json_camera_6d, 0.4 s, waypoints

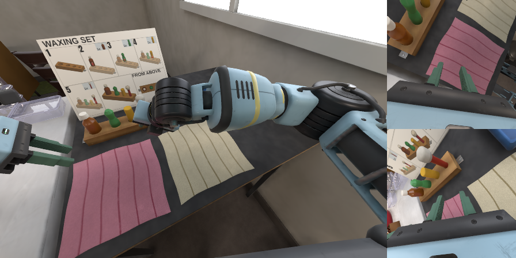R -142 -12 431, -50 18 85, 86 24 45, 38. L -321 66 335, 42 40 81, 63 52 -58, 40. Base. Camera 401, 0 -67 -74
{"right": {"position": [-0.142, -0.012, 0.431], "rotation": [0.122, -0.953, 0.278, 0.858, 0.242, 0.453], "gripper": 0.038}, "left": {"position": [-0.321, 0.066, 0.335], "rotation": [0.657, -0.753, 0.036, 0.628, 0.521, -0.578], "gripper": 0.040}, "base": [0.000, 0.000, 0.000]}

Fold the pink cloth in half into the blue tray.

{"right": {"position": [-0.142, 0.033, 0.408], "rotation": [0.531, -0.677, 0.510, 0.791, 0.612, -0.011], "gripper": 0.038}, "left": {"position": [-0.315, 0.157, 0.331], "rotation": [0.835, -0.550, -0.022, 0.424, 0.668, -0.612], "gripper": 0.040}, "base": [0.000, 0.000, 0.000]}
